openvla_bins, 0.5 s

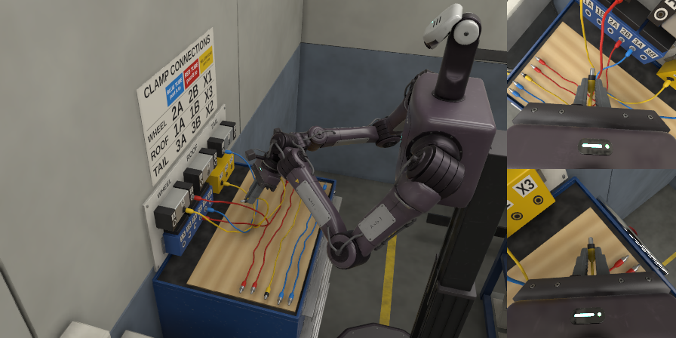R 73 -1 1712, -36 40 84, 79 -36 50, 12. L -9 90 1408, -48 79 39, -28 -55 78, 13. Base. Camera 1085, 0 -81 -58

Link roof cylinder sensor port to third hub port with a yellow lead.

112 129 122 128 71 87 0 113 71 159 129 183 168 0 128 128 128
